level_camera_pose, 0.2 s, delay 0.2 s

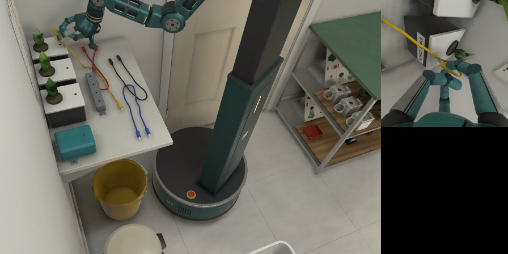R -381 921 1101, -83 55 -4, -55 -83 -1, 18, tips 0 27 116, 12 7 150, -11 6 150. Base. Camera 1060, 9 79 61, 99 -12 0
R405730525417555496445417499018t500500500i500500500m500500500 B500500500

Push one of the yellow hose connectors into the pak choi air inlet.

R404730525417555495445416497003i482490488m517491488
